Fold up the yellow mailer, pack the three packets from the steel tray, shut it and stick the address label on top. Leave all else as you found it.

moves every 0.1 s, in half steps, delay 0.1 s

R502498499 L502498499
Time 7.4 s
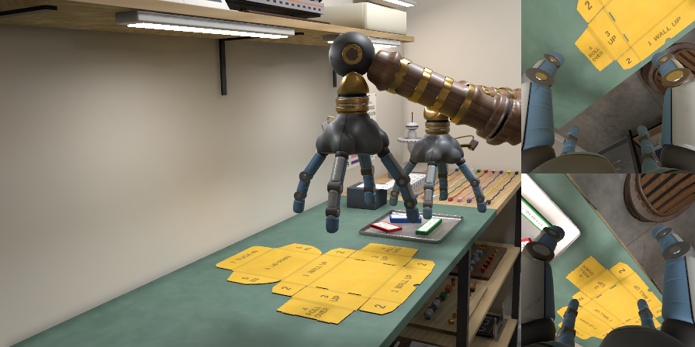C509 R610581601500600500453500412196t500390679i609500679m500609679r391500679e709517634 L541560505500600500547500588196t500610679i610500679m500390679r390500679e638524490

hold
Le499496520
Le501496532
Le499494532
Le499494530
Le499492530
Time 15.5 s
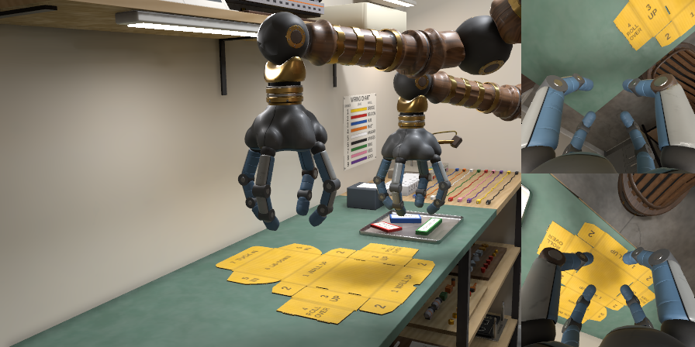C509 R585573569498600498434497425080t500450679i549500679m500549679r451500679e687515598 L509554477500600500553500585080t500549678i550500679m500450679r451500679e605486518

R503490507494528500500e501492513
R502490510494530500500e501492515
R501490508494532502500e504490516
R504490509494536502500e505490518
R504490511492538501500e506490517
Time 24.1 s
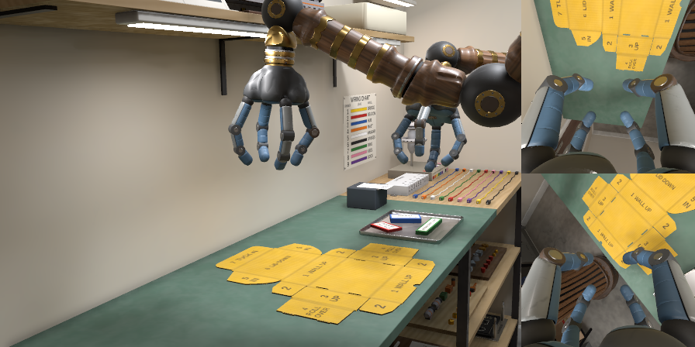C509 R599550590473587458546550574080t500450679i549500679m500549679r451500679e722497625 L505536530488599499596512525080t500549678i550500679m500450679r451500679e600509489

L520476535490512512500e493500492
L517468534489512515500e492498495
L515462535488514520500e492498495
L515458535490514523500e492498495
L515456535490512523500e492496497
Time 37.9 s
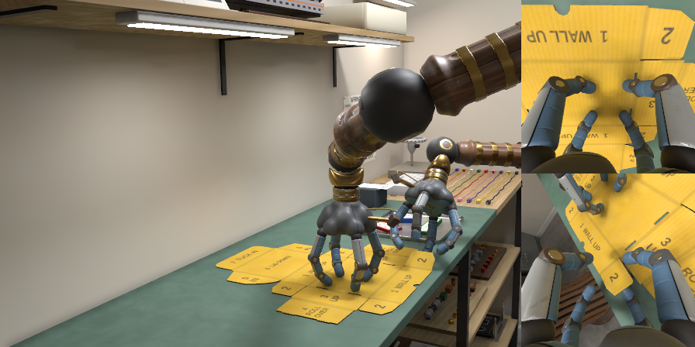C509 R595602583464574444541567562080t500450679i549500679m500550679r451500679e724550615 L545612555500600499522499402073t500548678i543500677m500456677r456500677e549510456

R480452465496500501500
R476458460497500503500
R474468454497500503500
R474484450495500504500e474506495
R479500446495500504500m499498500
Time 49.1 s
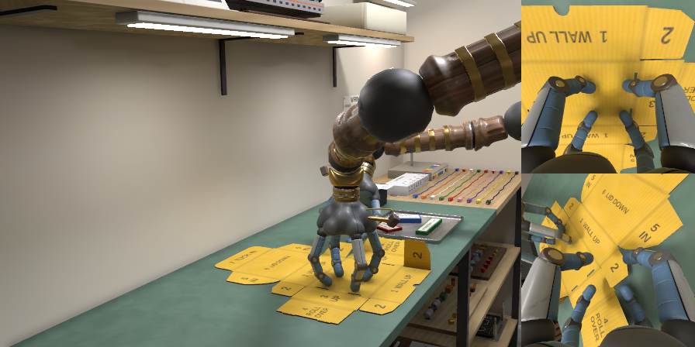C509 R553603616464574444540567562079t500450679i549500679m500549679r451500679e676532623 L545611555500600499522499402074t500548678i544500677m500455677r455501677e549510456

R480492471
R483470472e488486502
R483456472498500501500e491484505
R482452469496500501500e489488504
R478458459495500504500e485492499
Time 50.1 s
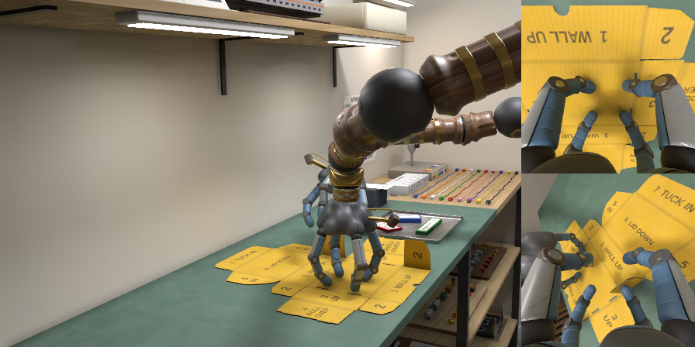C509 R539592597463570440538571559081t500450679i549500679m500550679r451500679e666530619 L545611555500600499522499402074t500548678i544500677m500455677r455501677e549509456

R474530478490500508500
R480534482491500505500
R487532488493502505500
R493526492493502505500
R498516494m501501501
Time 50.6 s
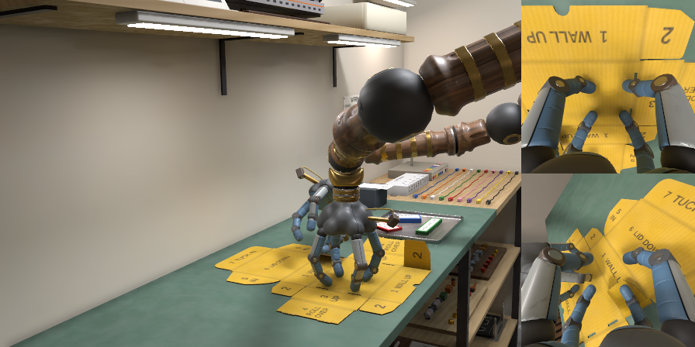C509 R533599592459563434534577553078t500450679i549500679m500548678r451500679e660533612 L545611555500600499522499402074t500548678i544500677m500455677r455501677e549509456

R499506496
R501502497501500502500m501503501
R504498499
R516470513502500499500m501504501e515490522
R531444531507500495500e533480541
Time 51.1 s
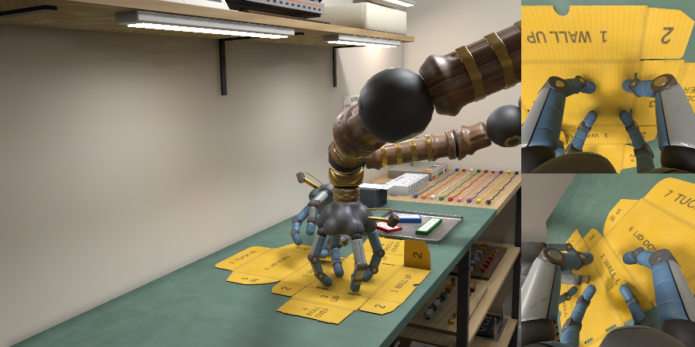C509 R533600592459562434533578552078t500450679i549500679m500548679r451500679e662533613 L545611555500600499522499402074t500548678i544500677m500455677r455501677e549510456

R549446550510500494500e541478546
R556466556512500491500m500501500
R536482538m500500499
R511496511503498497500
Rm500499500
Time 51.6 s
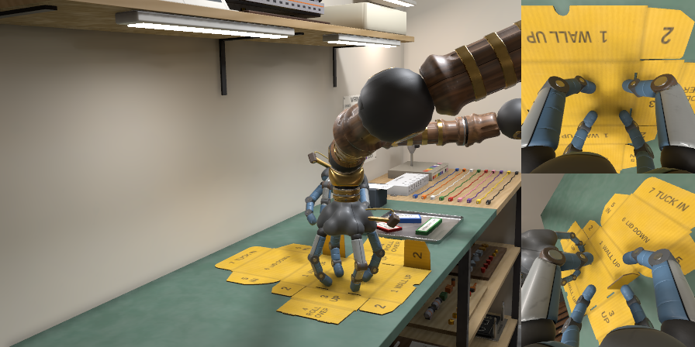C509 R543591603461569439538572558081t500450679i549500679m500550679r451500679e671530622 L545611555500600499522499402074t500548678i544500677m500455677r455501677e549509456

hold
hold
R502498499
hold
R504498500501500502500 L503514497
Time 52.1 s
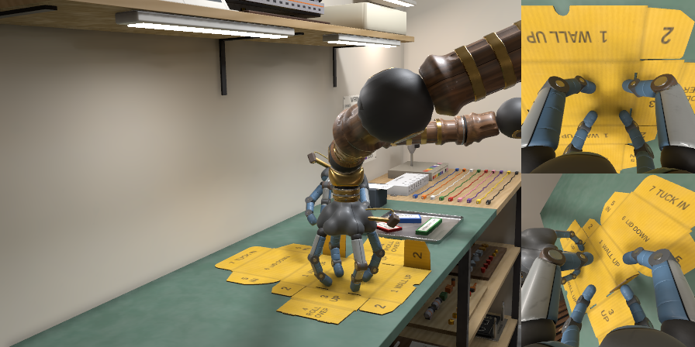C509 R543591603462570439538572559080t500450679i549500679m500550679r451500679e671530622 L545611555500600499522499402074t500548678i544500677m500455677r455501677e549509456

R525490503510494503500 L500492494
R547484506519486504500 L496464491
R554480496524478508500 L496440489i503500501r497500501e485470484
R549480483523472510500 L496436484502496499500e485468484
R545482478523470510500 L496458478502478495500e494490479
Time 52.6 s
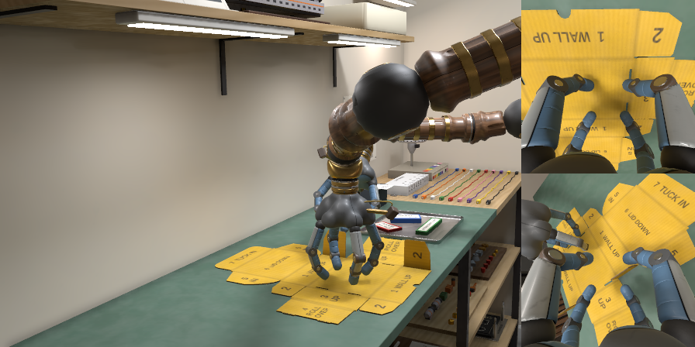C509 R552588604465576446526564573080t500450679i549500679m500550679r451500679e682530627 L544603553499600500522500402079t500549679i549500679m500451678r451500679e546504451

R543484479523468510500 L493480475504462488500i501500500e501512470
R541486478523468510500e520486518 L492492473505454485500e505522464
R537486479521468511500e516484515 L489494472506452487500e507522461
R523492483519464510500e491480510 L491492471506452487500e508522459
R508500482517458506500e463474504 L496492472505452485500e508522460
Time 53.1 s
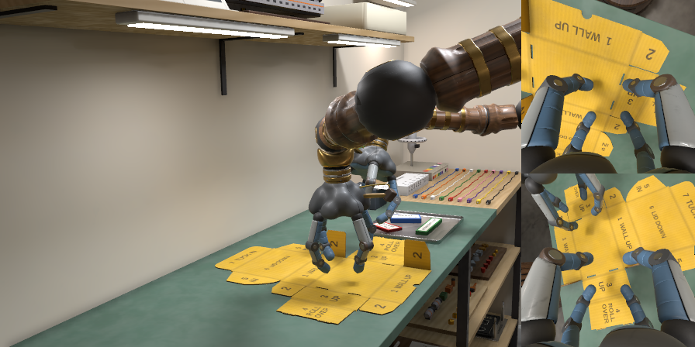C509 R563584599471584454495547588080t500450679i549500679m500550679r451500679e688526631 L542598547509599506557500418079t500549679i550500679m500451678r451500679e547508439

R499504481517454504500e449472500 L493492471503454486500
R496504484515454505500e448472498 L491492471504454488500
R499504485515454505500e450474498 L493492471506452487500
R500502483517454504500e452474497 L494492472506452487500
R502502482517454504500e453474494 L496492472506454487500
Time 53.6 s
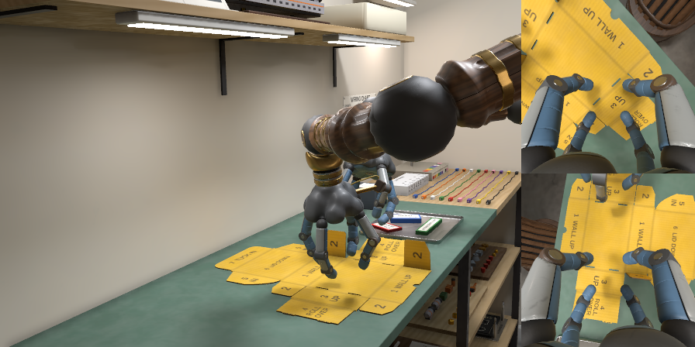C509 R563586595486590458454531583080t500450679i549500679m500550679r451500679e677519632 L540596539517597516588493452079t500549679i550500679m500451678r451500679e550514425

R500504483515454505500e457474493 L496492472506454487500
R501504485515456507500 L494492472504452488500
R501504485517456506500 L491494476503454486500
R501502485517454504500 L481498495501456485500
R500504483517454504500 L466504513497458482500
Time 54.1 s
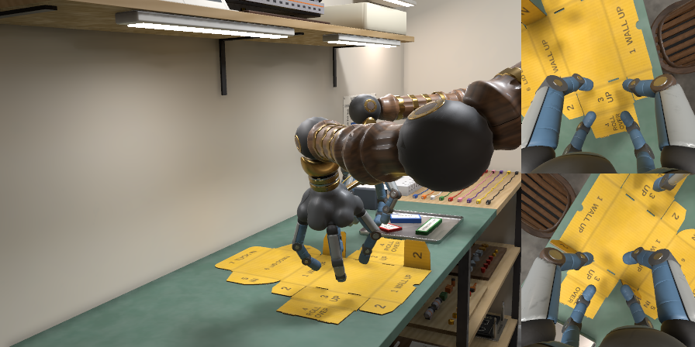C509 R564587591497595469421517558080t500450679i549500679m500550679r451500679e668513630 L537594533519594528598482495079t500549679i550500679m500451678r451500679e556521414

R501506485515456507500e465476492 L459508522497460480500e493506539
R501504485515456507500 L458506525495460482500
R502502484517454506500 L459504522495460482500
R504502483517454504500 L463506521497460482500
R502504482515456505500 L460506519495460482500
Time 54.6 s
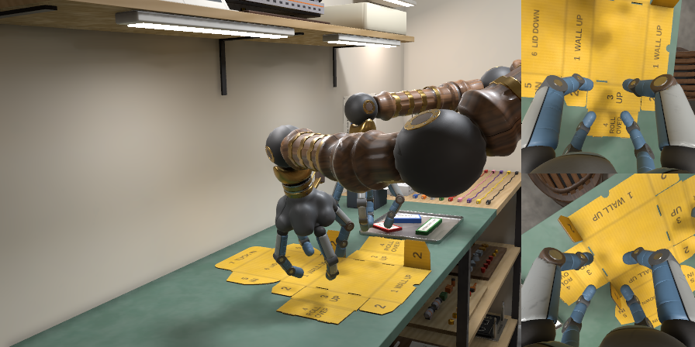C509 R563589587502599485402505520080t500450679i549500679m500550679r451500679e661507629 L526596539525591533587464534079t500549679i550500679m500451678r451500679e555523423

R500504483515456507500e474478493 L461506521495460482500e493498543
R503504486517456506500 L462506523495458482500e494496541
R502508484515458505500 L459504522497458482500e497498542
R497540482508474503500 L461506521497460482500e497498544
R495574482 L465510520496462484500
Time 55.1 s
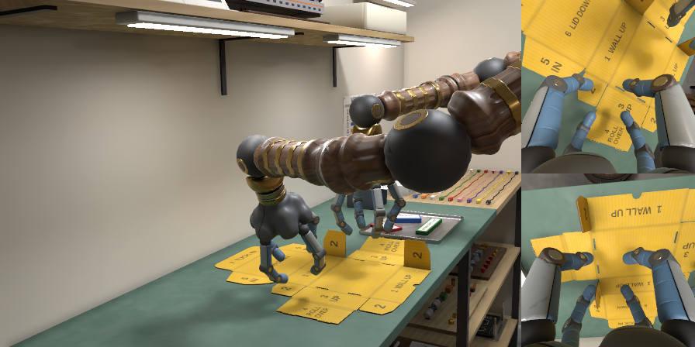C509 R563592583500600500402500479080t500450679i549500679m500550679r451500679e655504627 L514598546528588540559452565079t500549679i550500679m500451678r451500679e554523434

R493590481 L479526512497476493500
R492584486 L495538504
R496556491 L504528499
R502526495e491510488
R504516500
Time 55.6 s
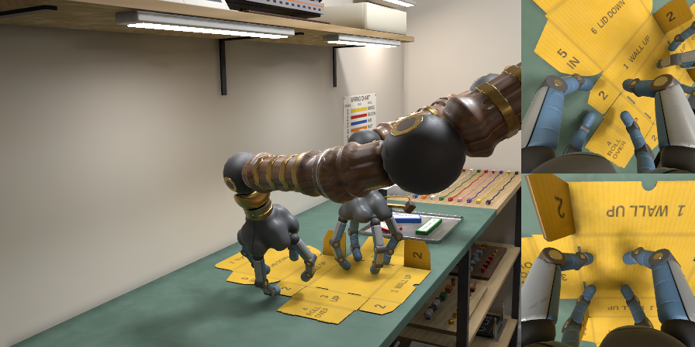C509 R561611579500600500402500478079t500450679i549500679m501549679r451499679e653513621 L510605548527587542546450573079t500549679i550500679m500451678r451500679e555525437

R504520500 L503498501
R504522500m500502501
hold
Rm499502501r500501501
Rt500500501i501501501
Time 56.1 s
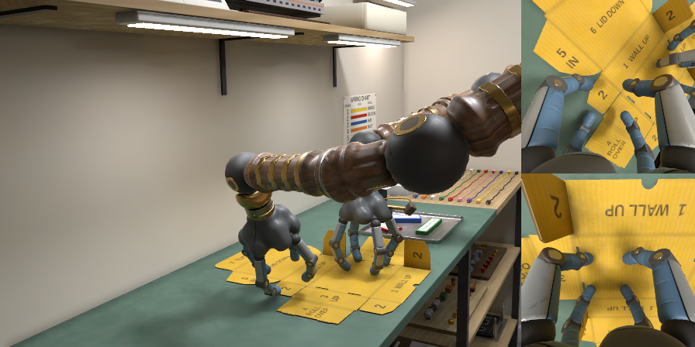C509 R561611579500600500402500478079t500450678i549500678m500549678r450499678e653513621 L510604548527587542546450573079t500549679i550500679m500451678r451500679e555525438

Rr500502501
Rm499503501
L501498502
R504522500500500500500t500499501i502501502 L501498504
hold
Rm499503501
hold
Rm499504502
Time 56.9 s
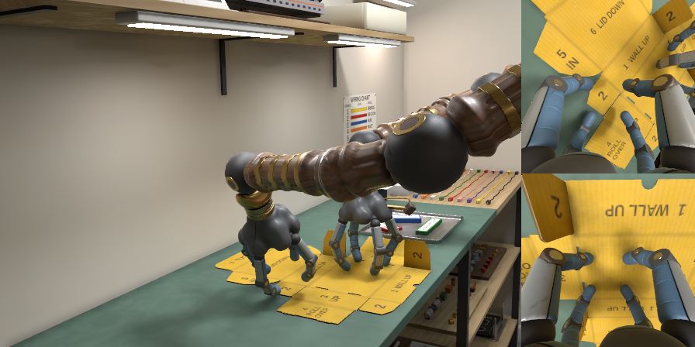C509 R561611579500600500402500478079t500451679i549500678m500549678r450499678e652513621 L510604548527587542546450573079t500549679i550500679m500451678r451500679e555525438

Rr499502502 L503504503
L507512506
Rr499503502 L508514510
Ri503501502 L509506512
Rt500498501m498505502 L509500512
Rr499503501 L508500510m500499501
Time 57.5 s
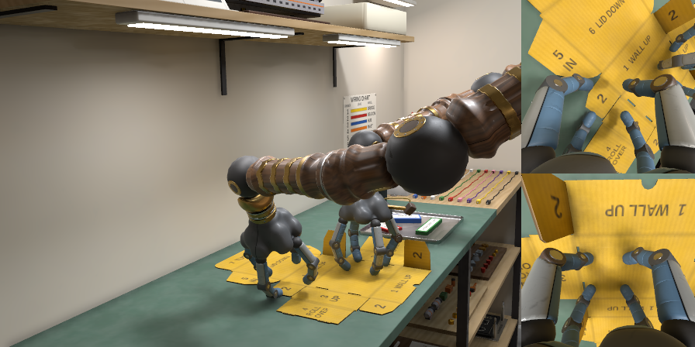C509 R561611579500600500402500478079t500451679i549500679m500549679r451499679e652513621 L511606550526587542546450573080t500549679i550500679m500450678r451500679e556526440

hold
Rt500498500 L507500506
Rm498506501 L507496506m500502500
L507490506m500503500
Ri504502502r499504501 L504482505505500496500e496494501
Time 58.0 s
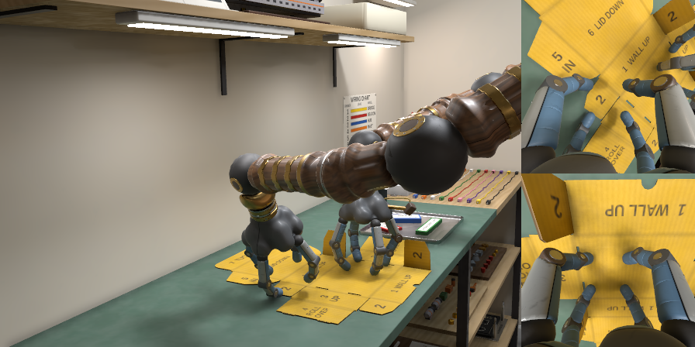C509 R561611579500600500402500478079t500450679i549500679m500549679r450499679e653513621 L512606551526587541547451574083t500549679i550500679m500447679r451500679e556526440

L504472505510500492500m500506499e499496496
L504466505515500490500m500508499e502504493
Rr498504501 L507464506519500488500m500510498e505508492
L511466511519500488500m501511498
Ri504502502m499504501 L513468517517502489500m500513498
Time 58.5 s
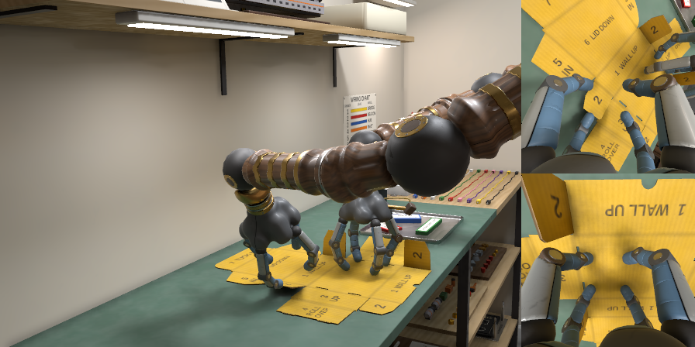C509 R561611579500600500402500478081t500450679i549500679m499550679r450499679e653513621 L512597551532580551542440568086t500549679i550500679m500444680r451500679e556526436

L507482506514502491500m501513498
Rm500504502 L494504483m501512498
Ri505502502r498505502 L485530472
L484548474m500498500
R504522500m500503501 L492542486502500499500m499494501
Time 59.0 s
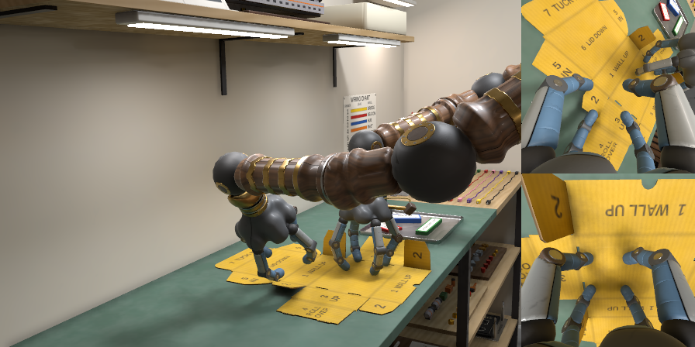C509 R561611579499600500402499479081t500450679i549500679m500551679r451500679e653513621 L510596549536575556540434564072t500549679i550500679m501458677r451500679e557528435

Rt500498501 L498520494m499493501
Rr497505501
hold
Rm500502501
L505502507
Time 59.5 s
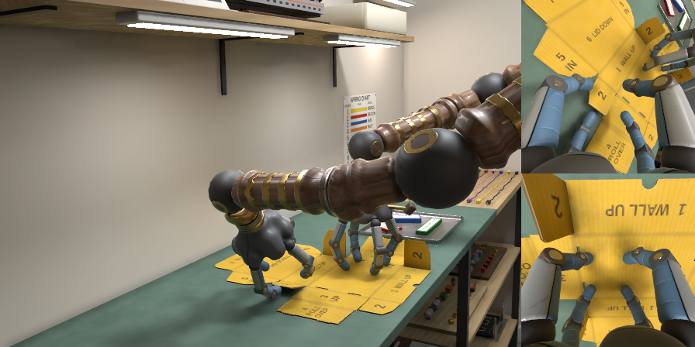C509 R561611579500600500402500479081t500450679i550500679m500551679r451500679e653513621 L509602547536574556540433563079t500549679i550500679m500451678r451500679e558530436

L513508518
Rr497504501 L519502527e498496518
L517482528e494490511
Rm500502501r497503501 L516460526502500499500e493490505
Rt500499501 L520452529504500499500e493492505
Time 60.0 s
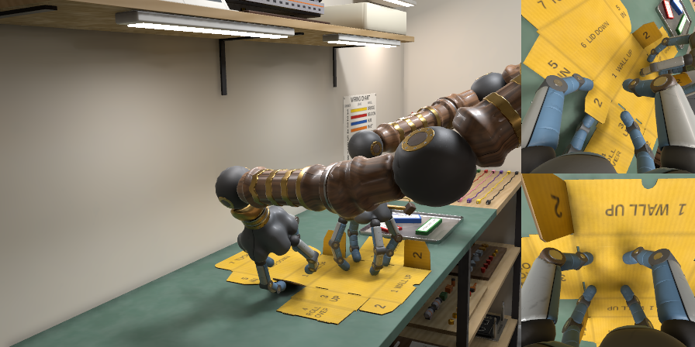C509 R561611579500600500402500478081t500450679i550500679m500550679r450502679e653513621 L513599553536574557540433563080t500549679i550500679m500450679r451500679e558529438

L524454536503500497500
Ri505503502r497502501 L526462541503500497500m501501500
Rm500501501 L527476548504500499500
Rr497501502 L524492553506500498500
Rt500499500 L520508552507500495500m500502500
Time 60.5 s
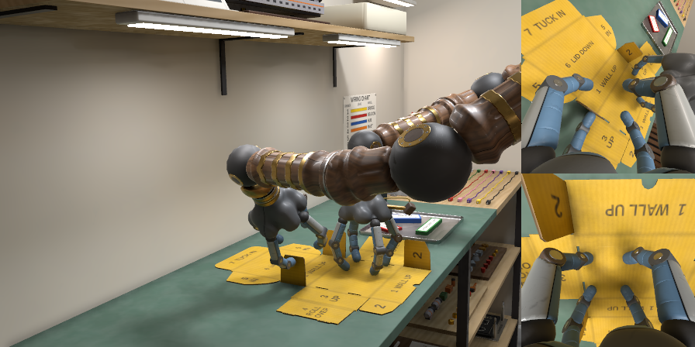C509 R561611579500600500402500478081t500450679i550500679m500550679r450502679e652513621 L519591563537572559538431561081t500549679i550500679m500449679r451500679e557528440

Rr497500501 L513520546509500495500
L510528537510500494500m500502500
L509532529510500494500m501502500
L507532523509500496500e509506535
Rr497499502 L506530515507500497500e507504529
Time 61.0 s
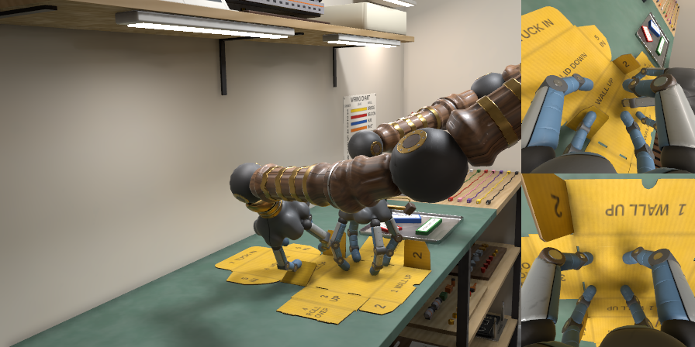C509 R560611579500600500402500478081t500450679i550500679m500550679r450501679e653513621 L522598575542564565534423554078t500549679i550500679m500452679r451500679e561531453

L503522507506498498500m500499500e507504523
Ri505504502 L503510503504498499500
Rt500500501m501501501 L503502501
Rr497499502 Lm500498501
Rr497498502 L498484490498500501500
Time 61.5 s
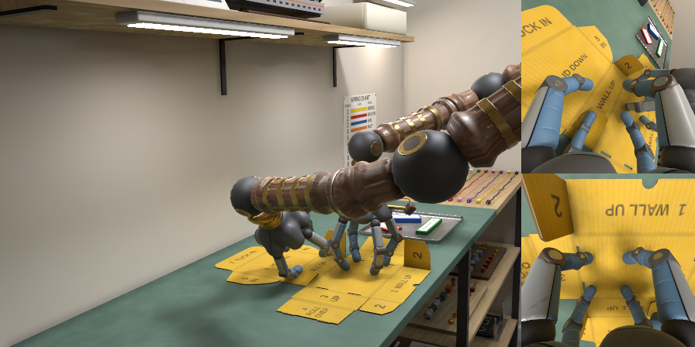C509 R561611579500600500402500478081t500450679i550500679m500550679r450501679e653513621 L522601576542562567533421552078t500549679i550500679m500452679r451500679e562532454

Ri506504502 L491454471494500502500m500497501
L480442448491500505500
Rr497497501 L474456426488502507500m500499500
Rt500501500m501500501 L480480414486500508500e486484437
L501502408484500508500e499498423
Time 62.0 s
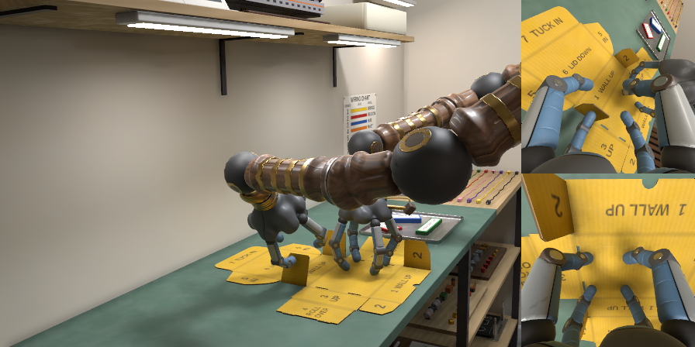C509 R560611579500600500402500478081t500450679i550500679m500550679r450501679e652513621 L518591562539569561537427558080t500549679i550500679m500450679r451500679e559530443

L517512404484502508500e508508420
Rt500501499r497497501 L523514403484502508500e512508420
L523516403484502508500e516506425
Rr496496501 L523516403484502508500e520504428
Ri504503502 L523516403484502508500e520502430
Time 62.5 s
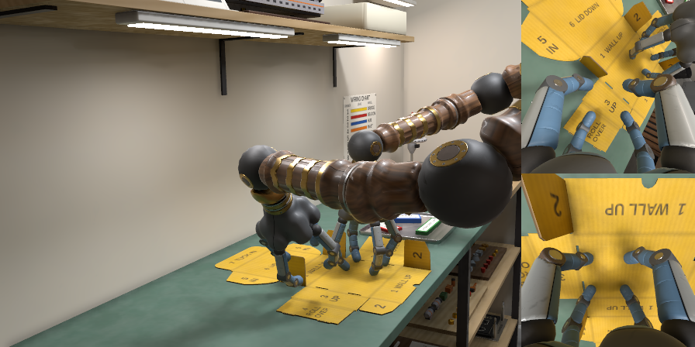C509 R560611579499600500402499478079t500451678i551501679m500549679r450500679e653513621 L522595532531581550543442569080t500549679i550500679m500450679r451500679e563532414

L523516403484500508500e520498430
Ri503502502m501502501 L515526421487500505500
Rt500499501 L501544452
Ri503502502 L495544481
Rm502503501r497497502 L497522497
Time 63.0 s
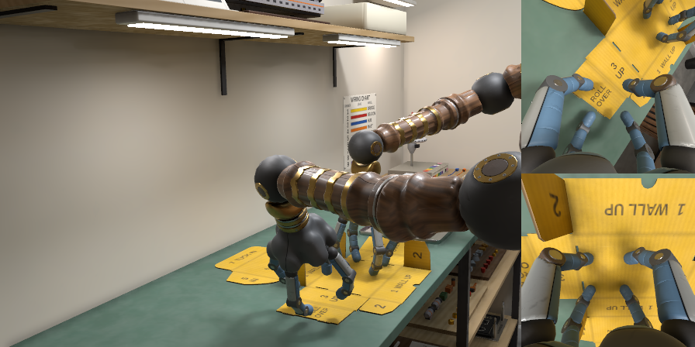C509 R560611579499600500402499478079t500451679i551501679m499549679r450500679e653513621 L524604515527586543546449573080t500549679i550500679m500450679r451500679e569535402

Ri503501502m502503501 L501502502498502501500
Ri502501502m503503501r498498502 L503498501
Rm503504500
L503504503
L506512510
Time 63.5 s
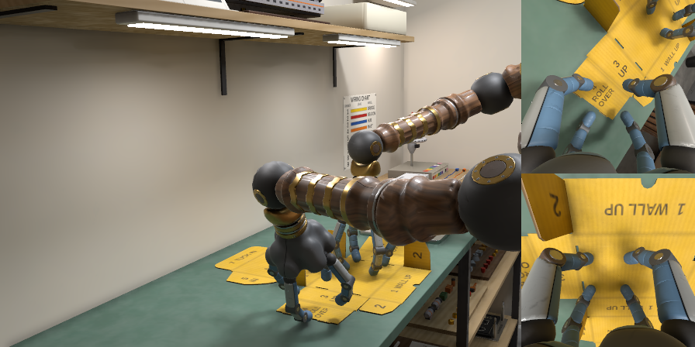C509 R560611579500600500402500478081t500451679i551501679m502551679r450500679e653513621 L524605515527587542546450573080t500549679i550500679m500450679r451500679e569535403

Ri501500501m500502500 L510514515
L510506515
Rm499500500 L509502514
Rt500498500 L508500510
hold
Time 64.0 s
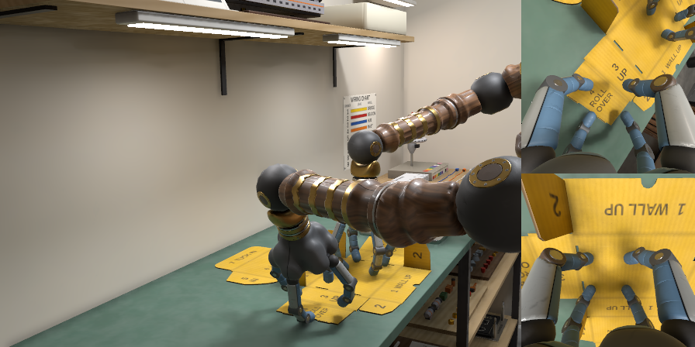C509 R560611579500600500402500478082t500451679i551501679m502552679r450500679e652513621 L525606517527587542546451574080t500549679i550500679m500450679r451500679e569535405

Ri501499501m498499500
L505496507
Ri500499502 L504488505505500496500m499501500
Rt500502499i497499500m499497499r504500499 L504480505509500495500e501500497
Rt500506499i492499499m500492498r509500498 L505474502510500494500m500504499e502498493
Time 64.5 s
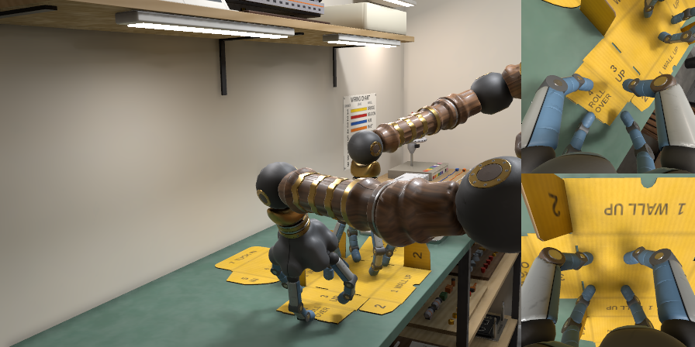C509 R560611579500600500402500478081t500450679i551501678m500550679r450499679e652513621 L526604518528585544545448572084t500549679i550500679m500446680r451500679e569535404

Ri491499498m500492498 L506468504512500493500m500506499
Rt500505499i490499498m500493498r510500498 L507464506514500491500m500508498
Ri493499499m500497499r504500499 L509462512515500490500m499509498
Rt500500501i499500501m500500501r500500501 L513464517515500490500m499511498
Rt500499501i502500501m500502502r497500501 L513470518514500492500m499512498
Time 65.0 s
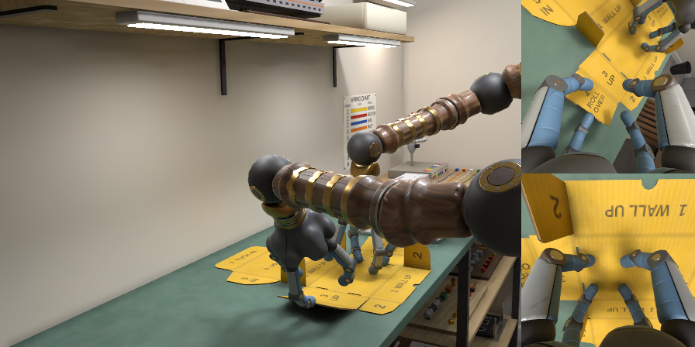C509 R561612579501600500402501478069t500454677i543500676m500543676r458500676e652513620 L526594519533578553541437566085t500549679i550500679m500445679r451500679e570536402

Rt500498501i503500502m500504502r496500502 L514480520509502495500m499513498
Ri504500502r495500502 L517488521505502496500
Rt500498501i505500502m500505502 L516492520
Rt500497501 L509494507
Rm500506502r494500502 L499496485500500500500m499499501e499494492
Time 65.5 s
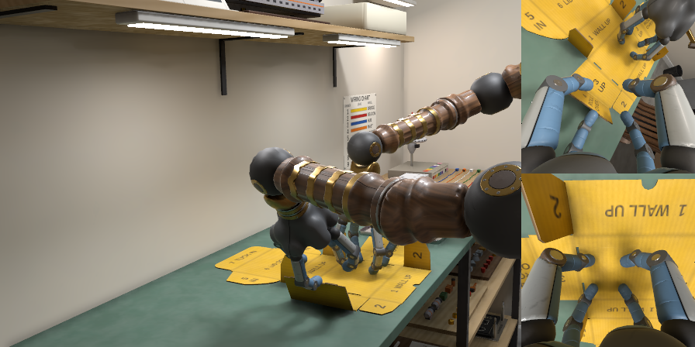C509 R561612579501600500402501478069t500454677i543500677m500543676r458500677e652513620 L529590523536575556540434563073t500549679i550500679m500457677r451500679e571537403

Ri506500502 L495502464496500501500m500495501e502492478
L498512449494500502500m501494501e509496473
Rt500497502 L516518453493500505500m501494501e518504469
L541520467490500506500e525510469
L570522488488500507500e527514475
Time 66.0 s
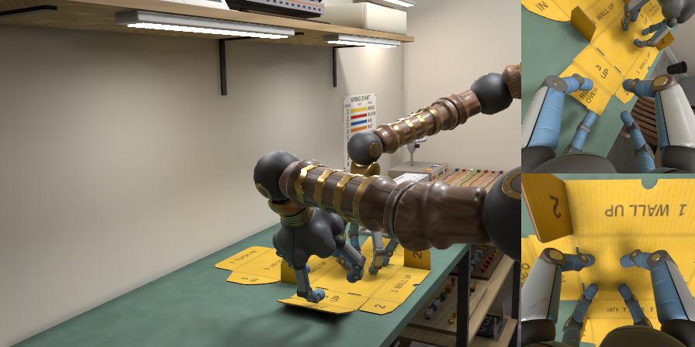C509 R561612579501600500402501478069t500454677i543500677m500543676r457500677e652513620 L532594511532580551542439567079t500549679i550500679m500451679r451500679e575537394

Rr494500502 L592520510488500507500e528518483
Rm500506502 L588522524490500506500e520518497
L563526531491502505500
L541530534493502503500
L535532536494500502500
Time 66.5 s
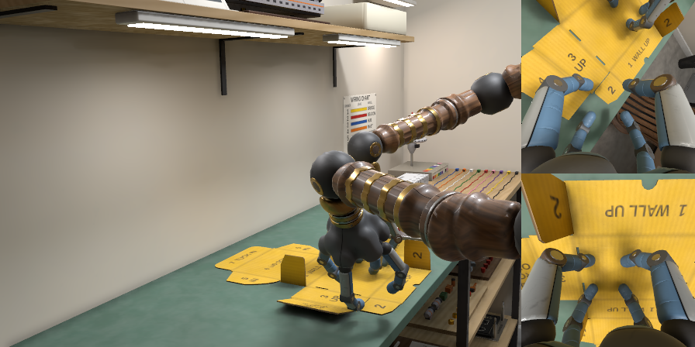C509 R561611579501600500402501478069t500455677i543500677m500543676r457500677e652513620 L551601517528586544546448572079t500549679i550500679m500450679r451500679e580542394

L528524528496500501500
L516510513
hold
hold
hold
L504508505
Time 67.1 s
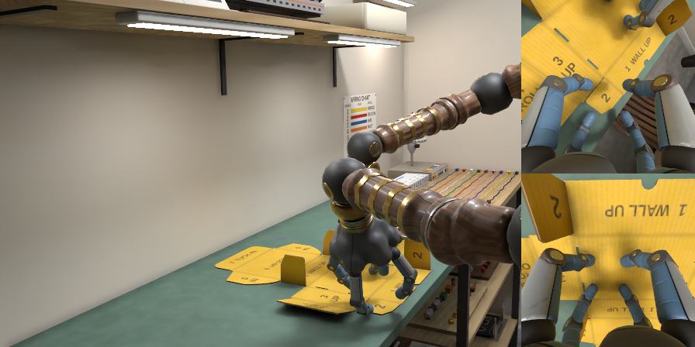C509 R561611579501600500402501478069t500454677i543500677m500543676r457500677e652513620 L555604520527586542546450573079t500549679i550500679m500450679r451500679e580544397

L505514509
L509510512
L509504514
L509502512
L507500508500500500500
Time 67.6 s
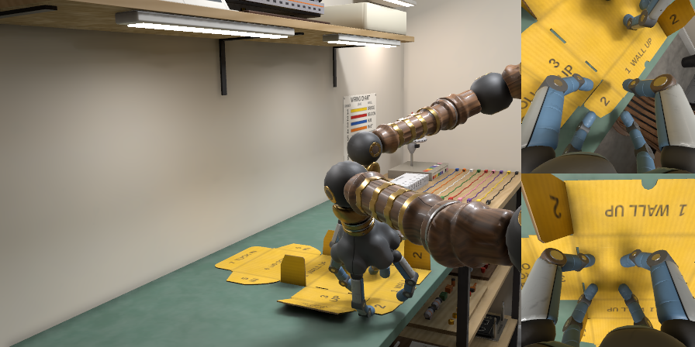C509 R561611579501600500402501478069t500454677i543500677m500543676r457500677e652513620 L556606522527587542546450573080t500549679i550500679m500450678r451500679e580545398

Lm500501501
L505500507e496498501
L505494507e494496502
L507486506504500499500m500503500e498498501
L504476505509500495500
